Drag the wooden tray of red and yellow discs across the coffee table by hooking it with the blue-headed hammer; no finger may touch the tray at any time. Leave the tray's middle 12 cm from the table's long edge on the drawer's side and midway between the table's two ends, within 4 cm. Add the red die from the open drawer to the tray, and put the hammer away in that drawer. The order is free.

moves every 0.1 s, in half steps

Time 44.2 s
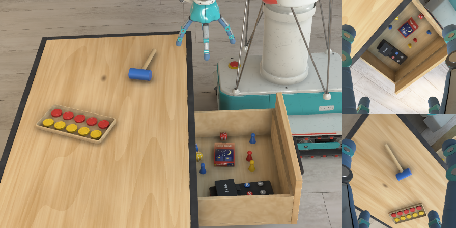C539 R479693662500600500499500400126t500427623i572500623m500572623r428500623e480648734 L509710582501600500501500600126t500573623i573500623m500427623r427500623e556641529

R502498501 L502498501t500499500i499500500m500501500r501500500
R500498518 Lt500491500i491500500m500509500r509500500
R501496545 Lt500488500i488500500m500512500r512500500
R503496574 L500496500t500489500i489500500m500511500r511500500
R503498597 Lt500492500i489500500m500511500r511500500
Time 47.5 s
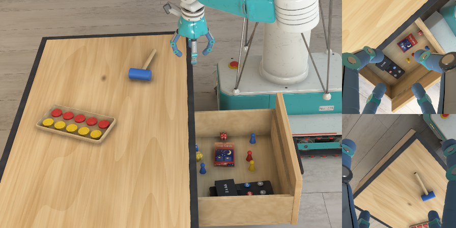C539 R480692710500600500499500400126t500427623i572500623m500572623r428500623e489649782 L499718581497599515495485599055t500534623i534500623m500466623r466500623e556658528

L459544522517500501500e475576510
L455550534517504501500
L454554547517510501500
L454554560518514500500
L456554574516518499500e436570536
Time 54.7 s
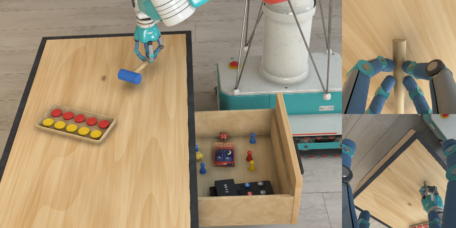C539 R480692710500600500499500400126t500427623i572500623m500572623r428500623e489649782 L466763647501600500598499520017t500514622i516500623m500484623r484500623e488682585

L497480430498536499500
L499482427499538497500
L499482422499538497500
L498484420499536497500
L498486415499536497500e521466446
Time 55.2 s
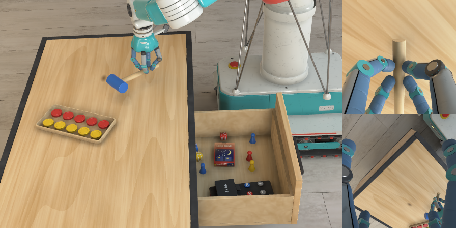C539 R480692710500600500499500400126t500427623i572500623m500572623r428500623e489649782 L465759626503600499599497485017t500514622i516500623m500484623r484500623e492674569

L497486412498536499500e524464445
L496486410498536499500e529468447
L498488406499538497500e533472449
L495488407501538498500e534472452
L496490410500538500500e533476458
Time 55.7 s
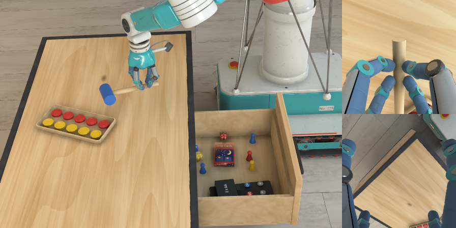C539 R480693710500600500499500400126t500427623i572500623m500572623r428500623e489649782 L463757601504600499587496452017t500514622i516500623m500484623r484500623e500665555

L497490412498538499500e533478463
L499492418499536497500e527480471
L497494421501536498500
L496492423500538500500
L499494427498538499500
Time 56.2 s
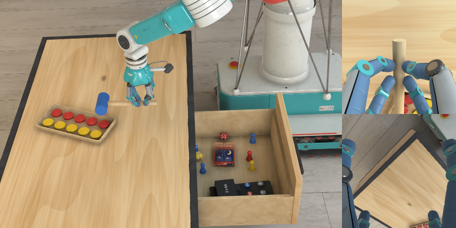C539 R480692710500600500499500400126t500427623i572500623m500572623r428500623e489649782 L462756579504600498565496424017t500514622i516500623m500484623r484500623e508660546

L497496430499538497500
L497498430501538498500
L498504433501534498500
L500510445500526500500
L498514462500518500500
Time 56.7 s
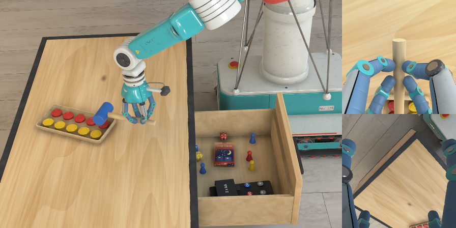C539 R480692710500600500499500400126t500427623i572500623m500572623r428500623e489649782 L461758562505600498540496409017t500514622i516500623m500484623r484500623e513660543

L499508479
L501502494
L502498501500502500500
hold
hold
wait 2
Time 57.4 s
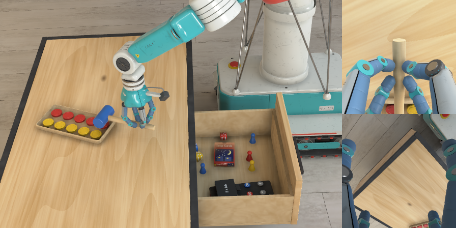C539 R480692710500600500499500400126t500427623i572500623m500572623r428500623e489649782 L461759560506600498537496407017t500514622i516500623m500484623r484500623e513661543

L496512505
L491526509501500503500
L495532506
L499526502e488516512
L509514500
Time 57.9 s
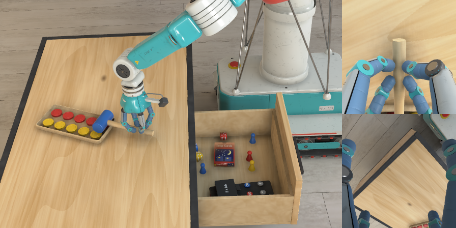C539 R480692710500600500499500400126t500427623i572500623m500572623r428500623e489649782 L460766562505600498537496407017t500514622i516500623m500484623r484500623e511665545

L519502498
L539498492
L555498491
L569498490
L576498489
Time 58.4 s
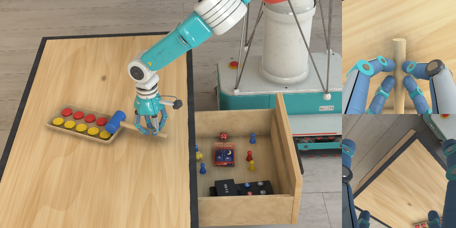C539 R480692710500600500499500400126t500427623i572500623m500572623r428500623e489649782 L471767560504600498538497407017t500514622i516500623m500484623r484500623e517662540

L579498486
L579500486501500498500
L577500487
L577498487
L578498488
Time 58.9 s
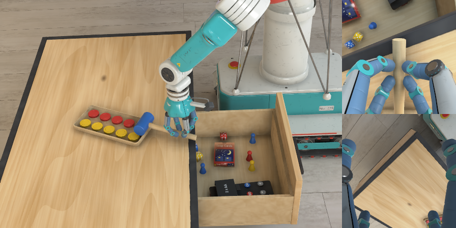C539 R480692710500600500499500400126t500427623i572500623m500572623r428500623e489649782 L492767556504600498538497408017t500514622i516500623m500484623r484500623e529656534

L578500488
L578500488
L577498487
L564498490
L550498493
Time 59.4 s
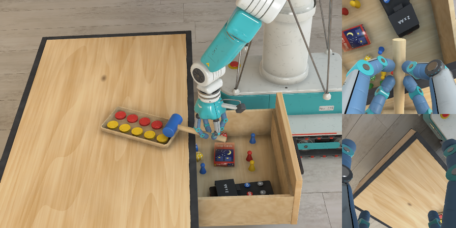C539 R480692710500600500499500400126t500427623i572500623m500572623r428500623e489649782 L512767553504600498538497408017t500514622i516500623m500484623r484500623e539650531

L529498496
hold
L503500499
hold
L504496500
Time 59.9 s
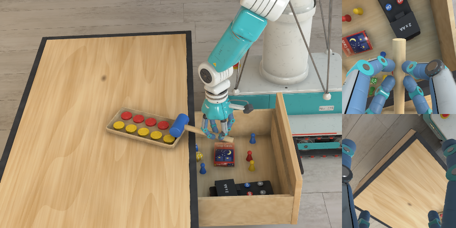C539 R480692710500600500499500400126t500427623i572500623m500572623r428500623e489649782 L515767552504600498538497408016t500514622i516500623m500484623r484500623e540649530

L508478502
L519462502500498500500t500487491i478500482
L553470505500492500500
L584490509501486498500
L593514515501482498500
